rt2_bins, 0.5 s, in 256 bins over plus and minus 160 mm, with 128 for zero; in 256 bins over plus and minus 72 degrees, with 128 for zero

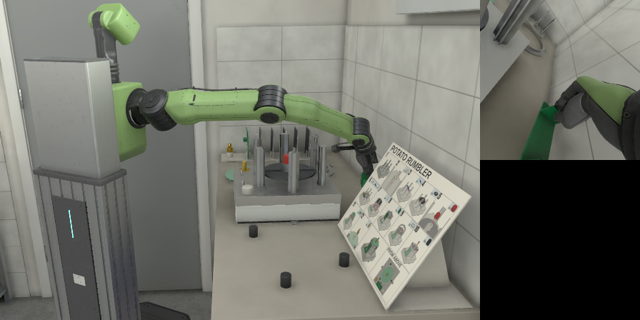R 432 -739 874, 18 -29 -94, 97 22 12, 0, tips 15 39 123, 24 50 125, 6 52 125, -10 42 56. Base. Camera -993 -962 1360, 86 42 -30, 44 -90 -2

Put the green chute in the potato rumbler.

0 128 128 157 128 128 128 254 128 128 128 128 128 128 128 128 128 128 128 128 128 128 128
